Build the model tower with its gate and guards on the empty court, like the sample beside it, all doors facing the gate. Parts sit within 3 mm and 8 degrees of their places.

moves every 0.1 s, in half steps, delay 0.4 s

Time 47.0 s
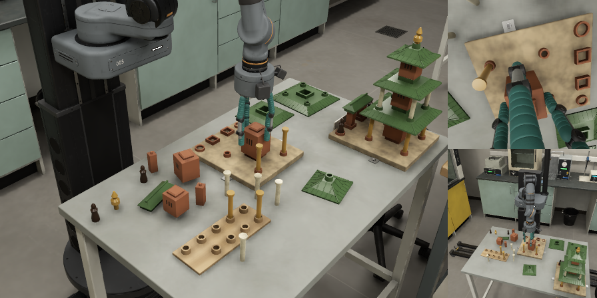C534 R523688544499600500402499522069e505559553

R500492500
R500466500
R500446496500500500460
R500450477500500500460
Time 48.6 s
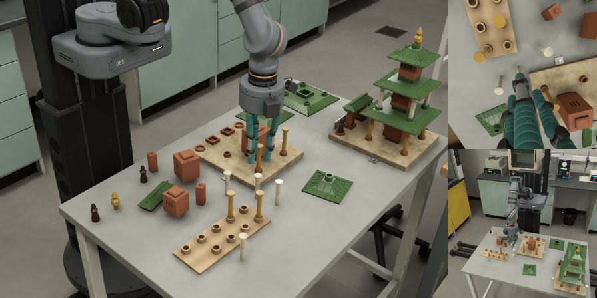C534 R525677502498600502403498523031e495562529

hold
R502500501
hold
R501504498
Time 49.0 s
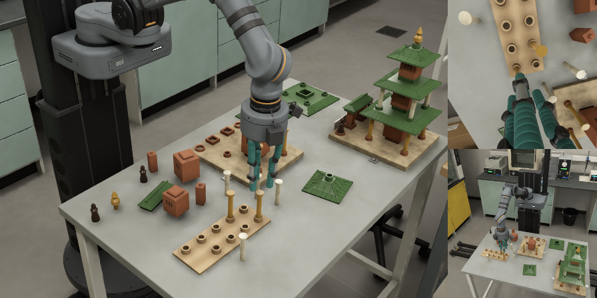C534 R525682484498600502403498523031e494573518

R501512498498500499500
R501522498
R500526500
R500524500
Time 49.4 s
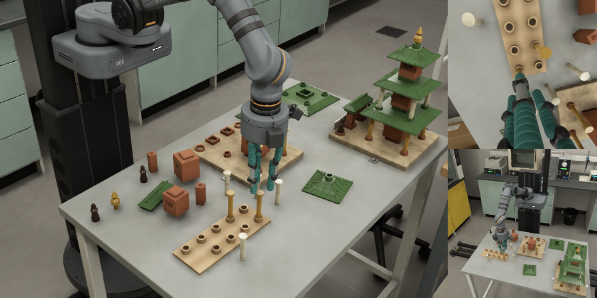C534 R525682484499600501403499523031e494573518

R500518500
R500512500500500500483
R500506500
hold
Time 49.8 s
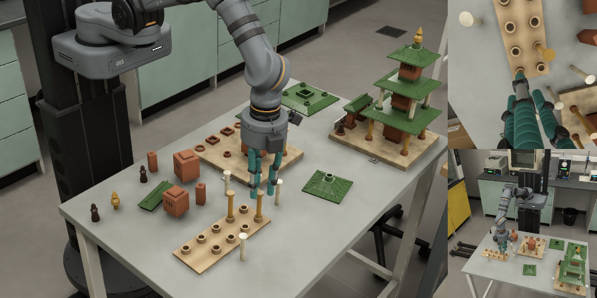C534 R525686483499600500403499523031e495575517

hold
hold
hold
R501494498
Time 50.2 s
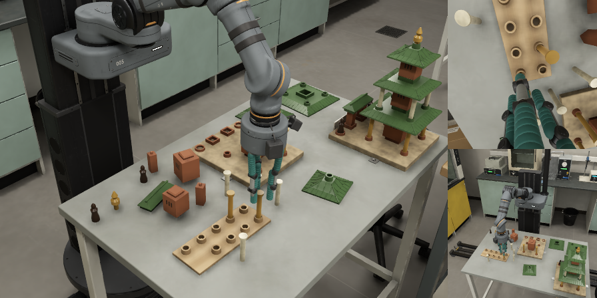C534 R525689483499600500403499523027e496577516

R500478500500500500496
R497458505
R486440522
R477430544
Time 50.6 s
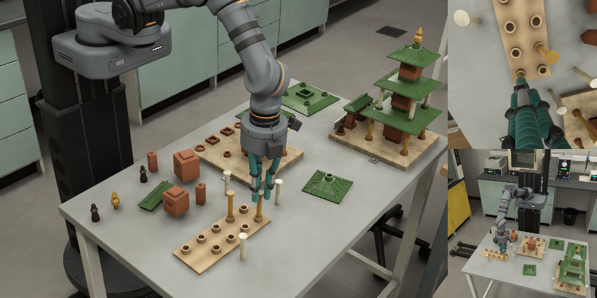C534 R525689483499600500403499523018e496577516

R469430572
R467436595
R470444609501500503500
R474452616
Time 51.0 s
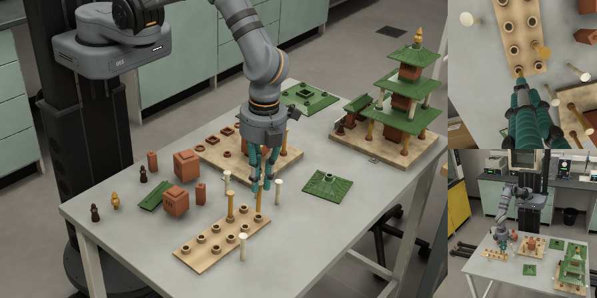C534 R524681485500600500403500523017e493570519

R482460619
R490468621
R501476623503498502500
R511484625
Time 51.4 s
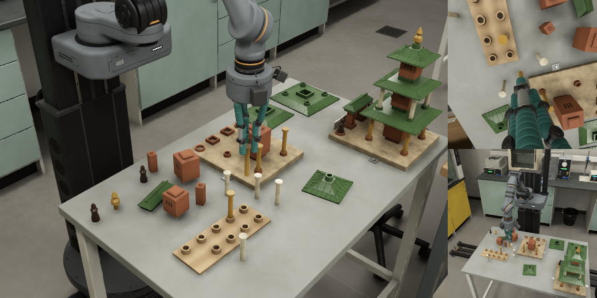C534 R518667504500600499403501523017e486553535

R520496626
R528510621
R536532612
R537556599
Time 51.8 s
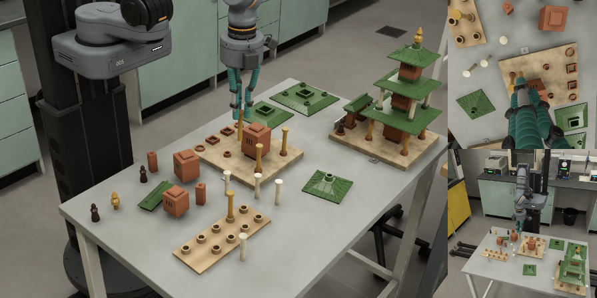C534 R515659529500600499403500523017e481544554

R536580574501500498500
R529592549
R516582524
R506560509
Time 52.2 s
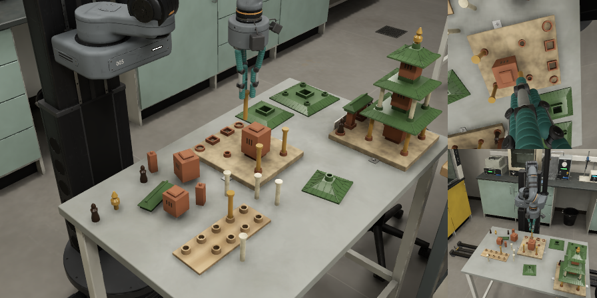C534 R520662555499600499403499523017e486543569

R502530501
hold
hold
hold
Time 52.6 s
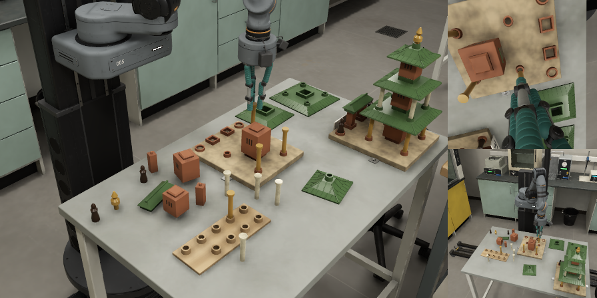C534 R526680567498600499403499523017e503552574

hold
R498502499
R497504501
R497508501
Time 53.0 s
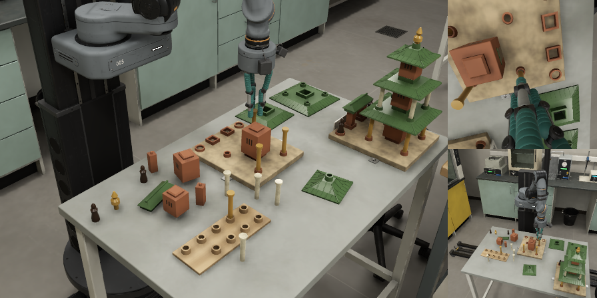C534 R526683568499600500403500523017e506554573

R500510500
R502512501
R500512500
R500510500
R500506500
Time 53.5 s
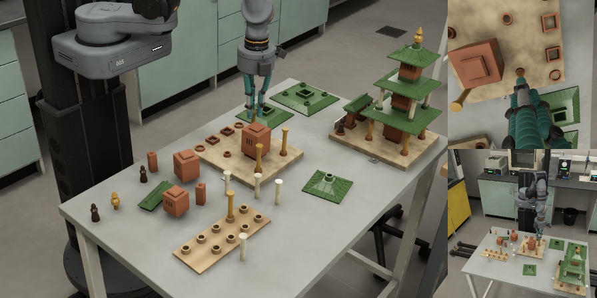C534 R526685568499600500403500523017e507555573

hold
hold
R500502500500500500513
hold
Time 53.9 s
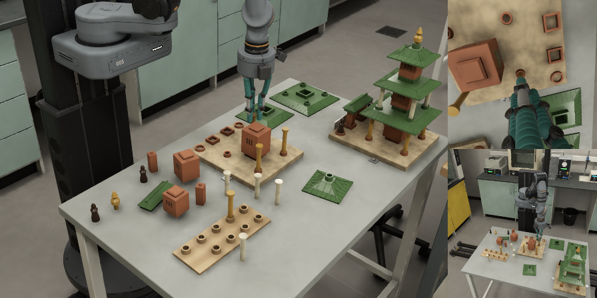C534 R526687568499600500403499523018e509557573

R500502500
hold
R500494500
R500480500
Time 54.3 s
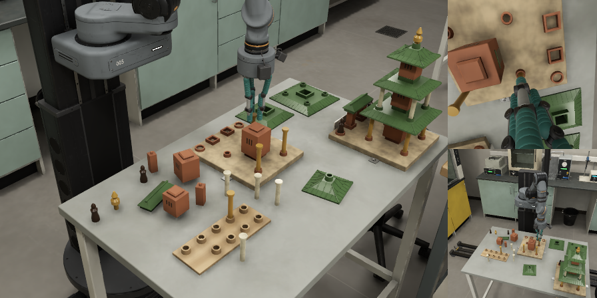C534 R526687568499600499403500522021e509557573

R500466493
R495458473
R490458449501502503500
R483462418501506503500
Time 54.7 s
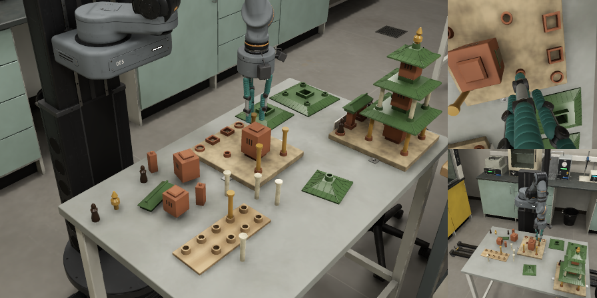C534 R526686568499600499403499523031e509557573

R478468396500508500500
R474478387500510500500
R475486385500512500500
R475492385500512500500
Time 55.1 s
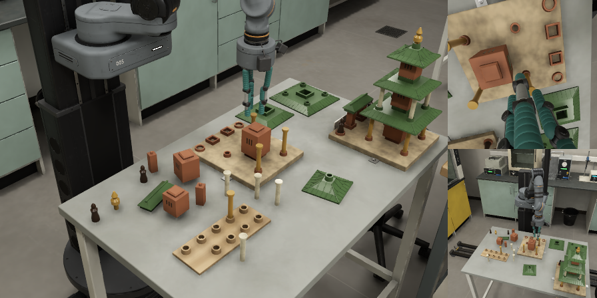C534 R525677560499600500403499524031e501551570

R476496384500512500500
R476502384499512502500
R473508384499512502500
R475514385498512499500
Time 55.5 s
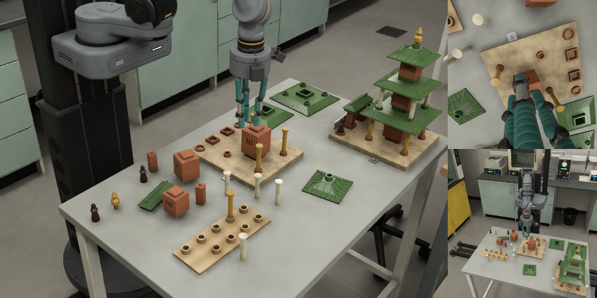C534 R519673535499600500405499531031e493549555

R477518386498510499500
R476524391500508500500
R477530401498506499500
R483532426498506499500
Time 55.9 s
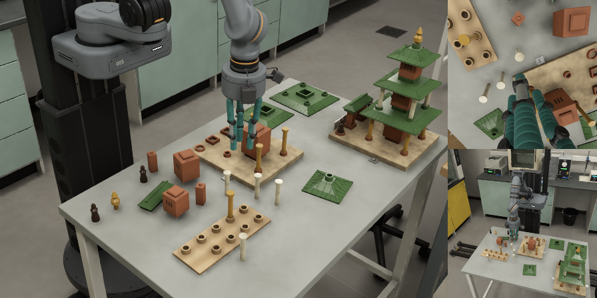C534 R514674510498600501408498540031e489553538

R491528454
R497516482
R500504496
hold
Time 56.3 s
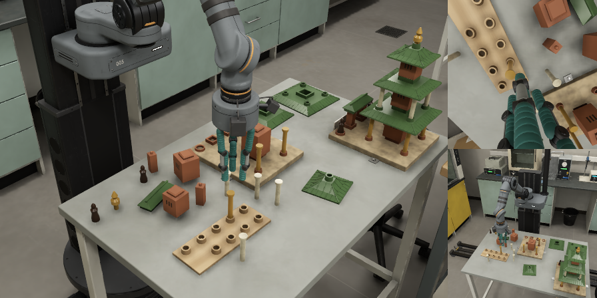C534 R509679487499600502411498545031e486562521

hold
R500518500497500501500
R499534502
R501534503498500499500
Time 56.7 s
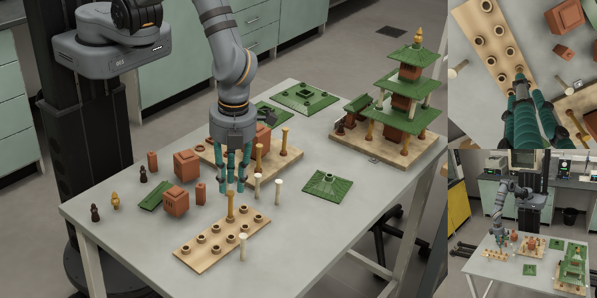C534 R509682483499600501411498546031e485566516

R500524500498500499483
hold
R500502500
hold
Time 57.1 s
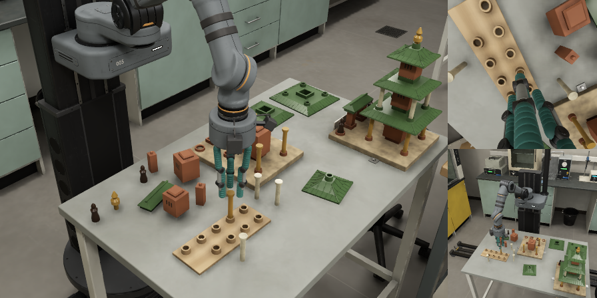C534 R508687483499600500411499546031e487568515

hold
hold
R500498500
R500482500
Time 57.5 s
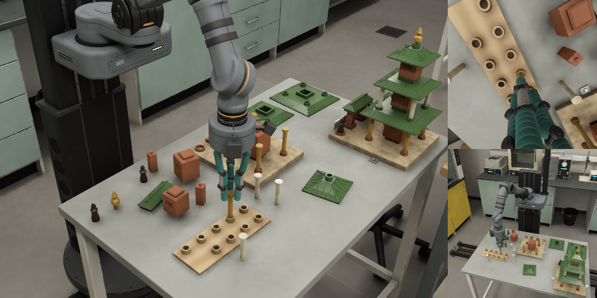C534 R508689483499600499411500546018e487570514

R501462503
R499440509
R498426522
R499426551
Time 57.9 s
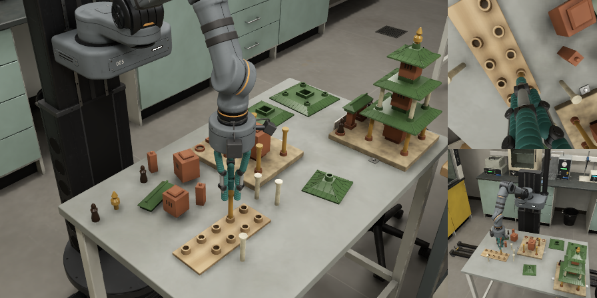C534 R508689483499600499411499546018e487569515

R499436580502500501500
R500458602
R501480616
R498498619
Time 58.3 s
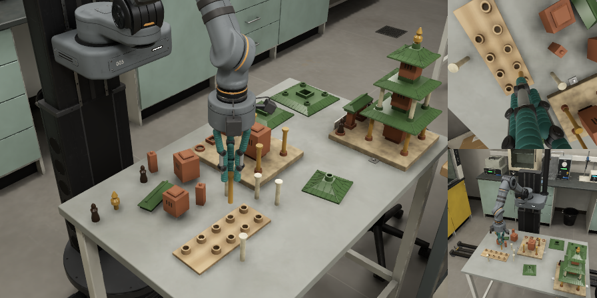C534 R508675487500600499411500546018e484561520

R499510618
R499520618
R499528615503500499500
R500540609
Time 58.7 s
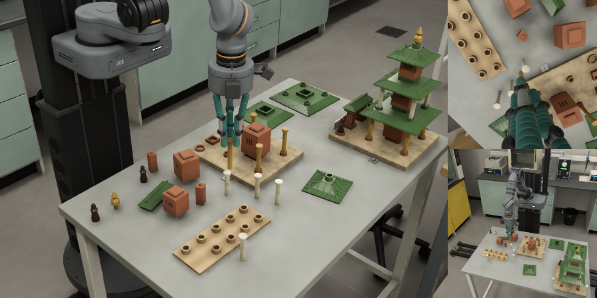C534 R508667509500600499411500546018e482550537

R501550597
R500554568
R498548537
R499528513
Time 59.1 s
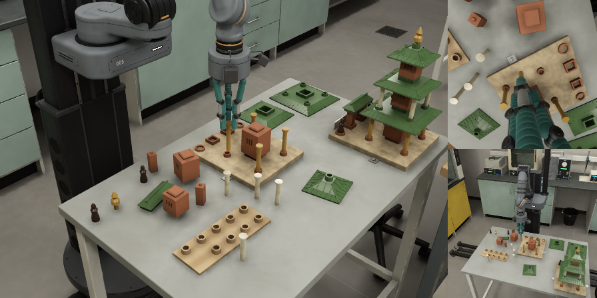C534 R508672535500600499411500546018e485546551

hold
hold
hold
hold
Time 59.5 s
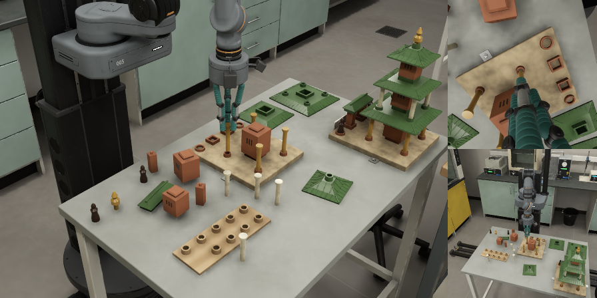C534 R507683548499600500411499546018e495551556

R498502499499502502500
R498502499497502501500
R500506500497500501500
R500508500
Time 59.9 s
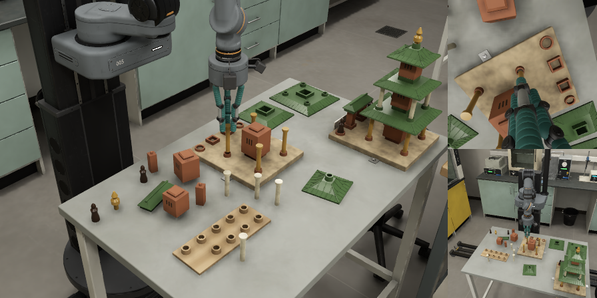C534 R507683548500600500411500546018e496552555

R500510500
R500512500
R500510500
R500506500
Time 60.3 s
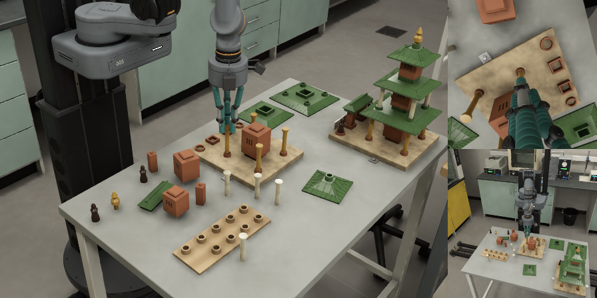C534 R507684548499600499412500547018e497552556

R500504500
hold
hold
R500500500
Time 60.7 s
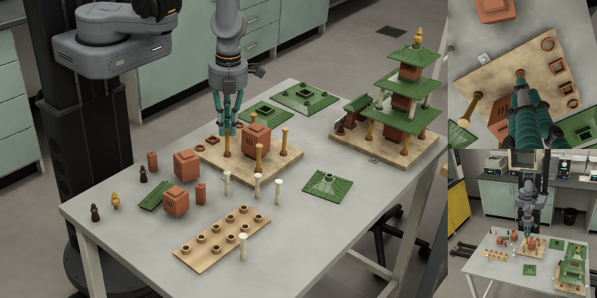C534 R507686548499600499412500547018e498554556

hold
hold
R500500500
R500500500500500500513
